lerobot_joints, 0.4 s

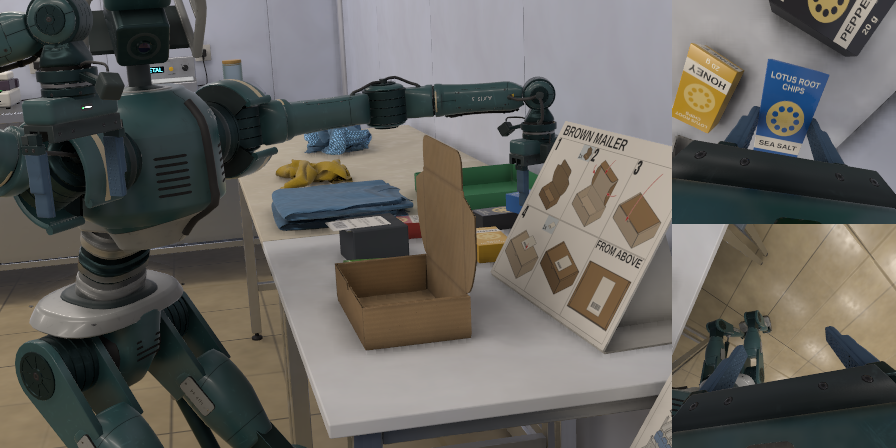R joints 28 116 2 117 -54 105 -154, 269 -398 1093, 0 0 -100, 0 -100 0, 110. L joints 93 57 -93 36 -89 92 -55, 506 603 888, -1 0 -100, 56 83 -1, 64. Torso joints 306. Base. Camera 1093 -1215 1302, -49 84 -23, 87 49 -7
{"right_j1.pos": 27.9, "right_j2.pos": 116.2, "right_j3.pos": 1.5, "right_j4.pos": 116.9, "right_j5.pos": -53.9, "right_j6.pos": 105.0, "right_j7.pos": -154.5, "right_grip.pos": 100, "left_j1.pos": 93.2, "left_j2.pos": 57.0, "left_j3.pos": -93.5, "left_j4.pos": 36.1, "left_j5.pos": -88.5, "left_j6.pos": 91.6, "left_j7.pos": -54.8, "left_grip.pos": 58, "t1.pos": 306.1, "forward.pos": 0.0, "left.pos": 0.0, "turn_left.pos": 0.0}

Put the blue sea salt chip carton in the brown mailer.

{"right_j1.pos": 27.8, "right_j2.pos": 116.3, "right_j3.pos": 1.6, "right_j4.pos": 116.9, "right_j5.pos": -53.9, "right_j6.pos": 105.0, "right_j7.pos": -154.5, "right_grip.pos": 100, "left_j1.pos": 103.0, "left_j2.pos": 52.3, "left_j3.pos": -93.6, "left_j4.pos": 28.1, "left_j5.pos": -92.4, "left_j6.pos": 100.9, "left_j7.pos": -58.7, "left_grip.pos": 55, "t1.pos": 306.0, "forward.pos": -0.1, "left.pos": 0.1, "turn_left.pos": 0.0}
